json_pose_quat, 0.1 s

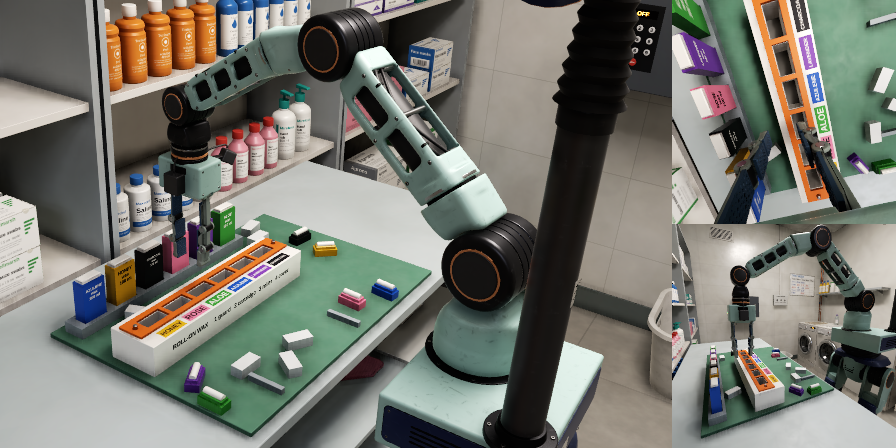R 617 -70 144, 1 -1 -100, -100 0 -1, 43. Base. Camera -256 915 847, 45 -78 -44, -85 -53 6
{"arm": {"position": [0.617, -0.070, 0.144], "rotation": [0.001, -0.708, 0.707, -0.004], "gripper": 0.043}, "base": [0.000, 0.000, 0.000]}

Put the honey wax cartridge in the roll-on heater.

{"arm": {"position": [0.661, -0.041, 0.154], "rotation": [0.000, -0.708, 0.707, -0.004]}}
